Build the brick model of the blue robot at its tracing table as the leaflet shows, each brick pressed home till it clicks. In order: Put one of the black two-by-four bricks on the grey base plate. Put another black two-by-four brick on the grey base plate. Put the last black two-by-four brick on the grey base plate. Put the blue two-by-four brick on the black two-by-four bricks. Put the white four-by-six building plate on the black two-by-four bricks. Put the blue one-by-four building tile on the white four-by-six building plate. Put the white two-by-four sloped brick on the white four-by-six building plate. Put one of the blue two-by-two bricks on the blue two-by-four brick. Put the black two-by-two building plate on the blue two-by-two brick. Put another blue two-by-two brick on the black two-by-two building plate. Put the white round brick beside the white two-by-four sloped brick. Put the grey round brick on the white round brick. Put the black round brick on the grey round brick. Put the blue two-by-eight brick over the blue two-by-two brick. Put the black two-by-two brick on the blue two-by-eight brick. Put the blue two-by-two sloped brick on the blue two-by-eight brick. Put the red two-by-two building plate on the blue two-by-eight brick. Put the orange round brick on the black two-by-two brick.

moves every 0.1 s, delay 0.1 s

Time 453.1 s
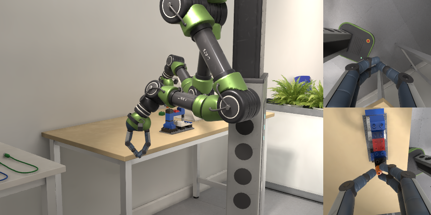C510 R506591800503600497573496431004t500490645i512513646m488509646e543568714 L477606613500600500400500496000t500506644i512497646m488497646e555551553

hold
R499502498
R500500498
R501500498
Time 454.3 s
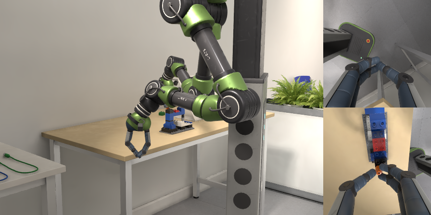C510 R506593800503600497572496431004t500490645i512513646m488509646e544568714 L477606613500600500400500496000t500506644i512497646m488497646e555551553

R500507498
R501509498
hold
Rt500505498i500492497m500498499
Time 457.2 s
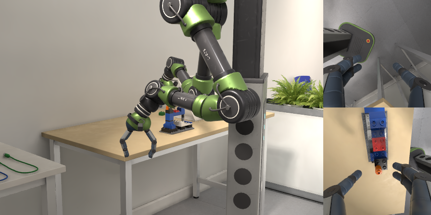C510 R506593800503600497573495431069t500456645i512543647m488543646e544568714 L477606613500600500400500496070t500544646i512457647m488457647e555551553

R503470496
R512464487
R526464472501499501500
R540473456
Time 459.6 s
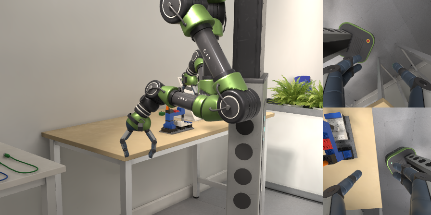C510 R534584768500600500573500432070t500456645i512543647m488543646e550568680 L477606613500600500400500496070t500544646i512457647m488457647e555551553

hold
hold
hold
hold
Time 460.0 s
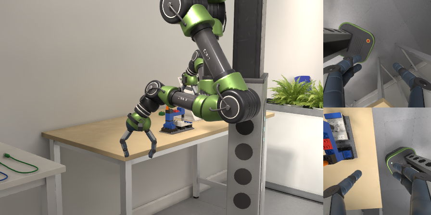C510 R534584768500600500573500432070t500456645i512543647m488543646e550568680 L477606613500600500400500496070t500544646i512457647m488457647e555551553

done
